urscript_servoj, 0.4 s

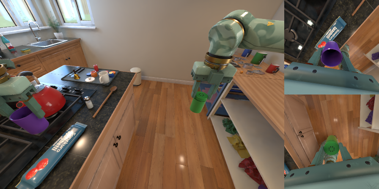R joints 134 59 -114 114 -106 112 -146, 407 -292 249, 0 -1 -100, -35 -94 1, 45. L joints 135 60 -115 113 148 -112 86, 408 297 249, -1 0 -100, 1 -100 0, 59. Torso joints 369. Base. Head -10 39. Camera 138 -14 503, 77 -13 -63, -17 -98 0
servoj([2.3314, 1.0363, -1.9856, 1.9844, -1.8482, 1.9606, -2.5419]) # right
rq_move(150) # right
servoj([2.3516, 1.0419, -2.0128, 1.9742, 2.5784, -1.9476, 1.5053]) # left
rq_move(118) # left
set_torso([0.369])
set_base([0.000, 0.000, 0.0000])
set_head([-0.1741, 0.6809])

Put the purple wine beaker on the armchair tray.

servoj([2.3283, 1.0323, -1.9870, 1.9748, -1.8472, 1.9597, -2.5477]) # right
rq_move(172) # right
servoj([2.3470, 1.0353, -2.0127, 1.9653, 2.5785, -1.9466, 1.5017]) # left
rq_move(130) # left
set_base([-0.052, 0.021, -0.0095])
